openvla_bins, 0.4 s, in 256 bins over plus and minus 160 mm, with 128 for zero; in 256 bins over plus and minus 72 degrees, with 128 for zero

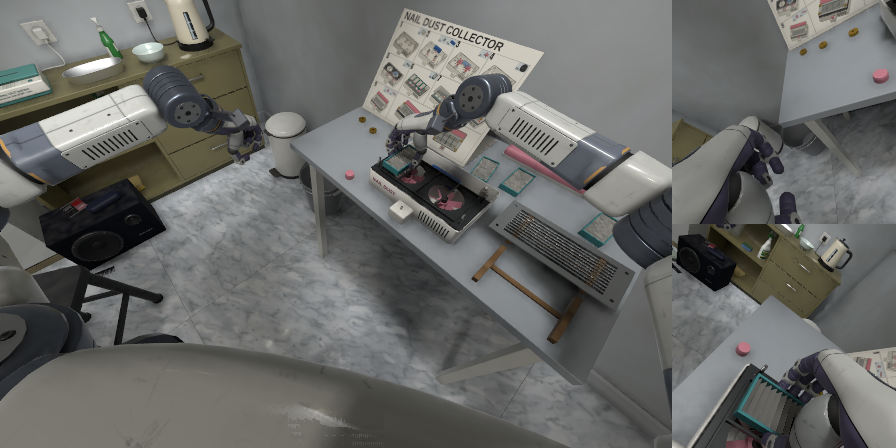R 167 -167 650, -5 59 80, -67 -62 41, 46, tips 15 17 124, 21 77 125, 4 77 125, -13 77 121, -28 74 109. L -207 -166 633, 0 58 81, -37 75 -54, 11, tips 17 -29 106, 18 -66 108, 7 -43 74, -10 -40 66, -21 -40 59. Base. Head 14 54. Camera 521, 0 -58 -81

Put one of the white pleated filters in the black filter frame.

127 130 129 129 122 133 82 128 128 128 128 128 128 128 128 128 128 128 128 128 128 128 128 128 128 128 128 128 29 128 128 128 128 128 128 128 128 128 128 128 128 128 128 128 128 128 128 128 128
